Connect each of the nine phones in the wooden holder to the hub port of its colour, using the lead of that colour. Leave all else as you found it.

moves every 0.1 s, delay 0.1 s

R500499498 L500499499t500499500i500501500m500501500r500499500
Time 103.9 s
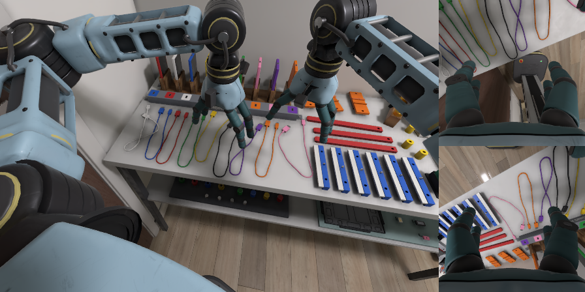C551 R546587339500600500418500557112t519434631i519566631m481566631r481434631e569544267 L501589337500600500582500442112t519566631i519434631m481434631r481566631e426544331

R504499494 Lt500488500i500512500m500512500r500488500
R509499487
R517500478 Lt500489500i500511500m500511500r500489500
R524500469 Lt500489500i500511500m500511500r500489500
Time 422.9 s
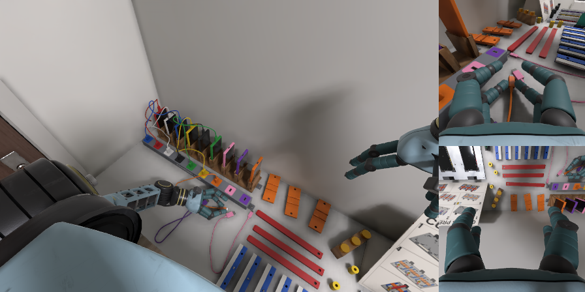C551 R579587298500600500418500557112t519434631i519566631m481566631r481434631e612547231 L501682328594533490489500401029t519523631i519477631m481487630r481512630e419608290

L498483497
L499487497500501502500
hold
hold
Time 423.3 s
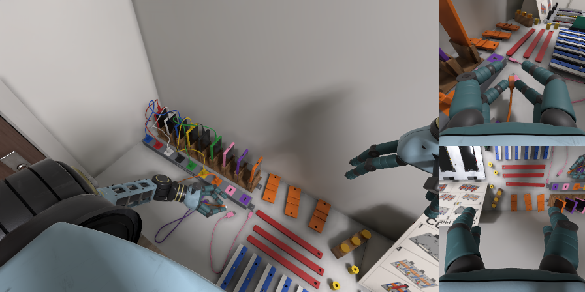C551 R579587298500600500418500557112t519434631i519566631m481566631r481434631e612547231 L501676327593536488488500401029t519523631i519477631m481487630r481512630e414604291

hold
L500499499
hold
L500498499500501500500
L502492500501504503500e496492511
L504485500502508507500e492483520
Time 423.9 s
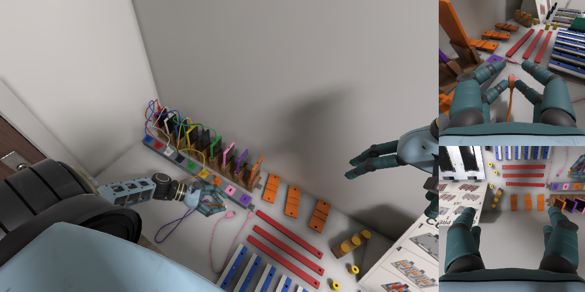C551 R579587298500600500418500557112t519434631i519566631m481566631r481434631e612547231 L501675327592537487486500401029t519523631i519477631m481487630r481512630e413603292

L507475499503513511500e489473531
L510468498504516515500
L513462499507519519500
L514459499509519521500
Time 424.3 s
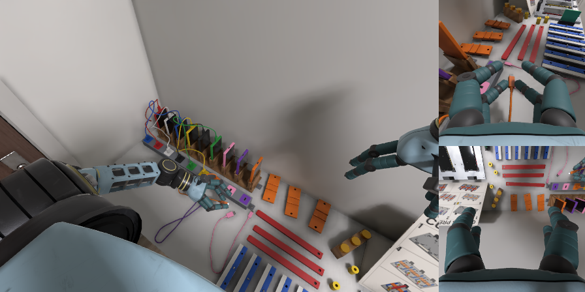C551 R579587298500600500418500557112t519434631i519566631m481566631r481434631e612547230 L505666327581553473468501405029t519523631i519477631m481487630r481512630e410593304

L516459501511517523500
L519460504512514525500
L522463507514510527500
L523466510515506528500
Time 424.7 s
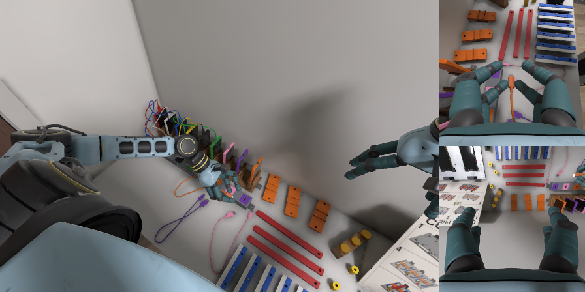C551 R579587298500600500418500557112t519434631i519566631m481566631r481434631e612547230 L510653328556577469450501413029t519523631i519477631m481487630r481512630e414583316

L525470512516503528500
L526472514517501527500
L527475516517500527500
L529478518518499527500
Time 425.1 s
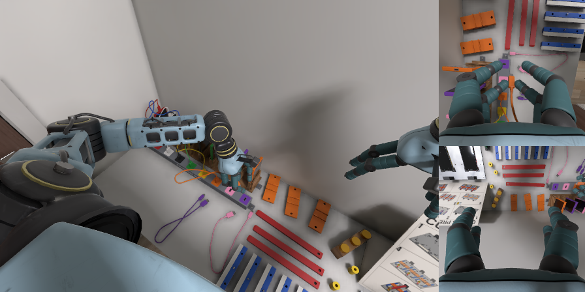C551 R579587298500600500418500557112t519434631i519566631m481566631r481434631e612547230 L518643333526596486447501415029t519523631i519477631m481487630r481512630e430586324

L531483522517499527500
L534488526517499527500
L537497531516499526500
L538506534515499524500
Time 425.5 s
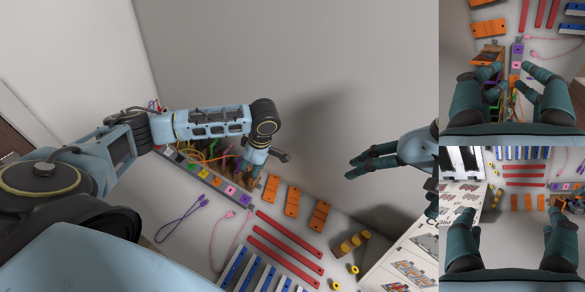C551 R579587298500600500418500557112t519434631i519566631m481566631r481434631e612547230 L529639343493600506448502415029t519523631i519477631m481487630r481512630e457586329

L532516530512499519500
L523522523508499513500
L513523514505500507500
L506520508
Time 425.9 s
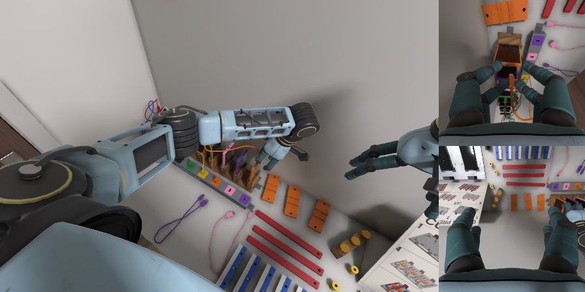C551 R579587298500600500418500557112t519434631i519566631m481566631r481434631e611547230 L538645353474595517449501414029t519523631i519477631m481487630r481512630e478583325

L501514503501501501500
hold
hold
hold
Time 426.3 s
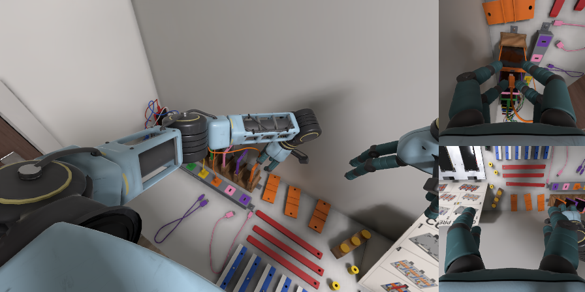C551 R579587298500600500418500558112t519434631i519566631m481566631r481434631e612547230 L539649355473595518448502414029t519523631i519477631m481487630r481512630e481584324

hold
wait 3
L498499498
hold
hold
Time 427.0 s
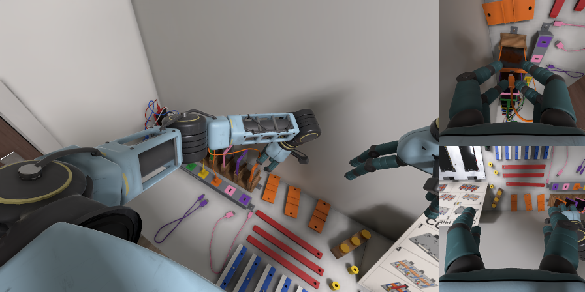C551 R579587298500600500418500557112t519434631i519566631m481566631r481434631e612547230 L539649354473595518448502414029t519523631i519477631m481487630r481512630e480584324

hold
Lm500509498r500491498
Lm500512495r500488495
hold
hold
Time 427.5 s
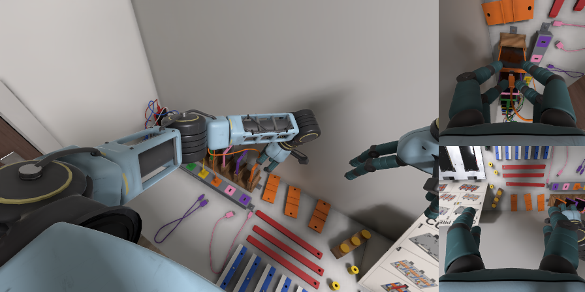C551 R579587298500600500418500557112t519434631i519566631m481566631r481434631e612547230 L539649354473595518448502414029t519523631i519477631m481488630r481512630e480584324

hold
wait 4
L500501499501499503500
L501503498503498506500
L503504497504497508500
